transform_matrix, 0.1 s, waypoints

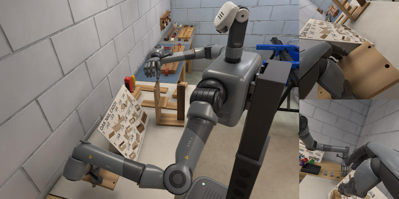R 467 -14 352, -42 58 -70, 1 77 64, 46, tips 17 15 124, 26 78 125, 6 78 125, -15 78 121. L 408 527 137, 16 -4 -99, -30 95 -8, 96, tips 17 18 119, 30 -111 121, 6 -110 124, -18 -110 120. Base. Camera -145 811 892, 52 -64 -57, -81 -58 -8
right matrix: -0.908 0.006 -0.419 0.467 -0.263 0.771 0.580 -0.014 0.327 0.637 -0.698 0.352; gripper: 0.046; thumb: 0.017 0.015 0.124; index: 0.026 0.078 0.125; middle: 0.006 0.078 0.125; ring: -0.015 0.078 0.121
left matrix: -0.939 -0.303 0.162 0.408 -0.312 0.949 -0.036 0.527 -0.143 -0.084 -0.986 0.137; gripper: 0.096; thumb: 0.017 0.018 0.119; index: 0.030 -0.111 0.121; middle: 0.006 -0.110 0.124; ring: -0.018 -0.110 0.120
base: 0.000 0.000 0.000

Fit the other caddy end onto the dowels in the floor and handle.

right matrix: -0.899 0.152 -0.410 0.487 -0.181 0.724 0.666 -0.017 0.398 0.673 -0.623 0.356; thumb: 0.017 0.016 0.124; ring: -0.016 0.080 0.121
left matrix: -0.924 -0.276 0.264 0.416 -0.294 0.955 -0.030 0.526 -0.244 -0.106 -0.964 0.188; thumb: 0.016 0.009 0.121; index: 0.030 -0.100 0.124; middle: 0.006 -0.102 0.126; ring: -0.018 -0.105 0.122
base: 0.000 0.000 0.001
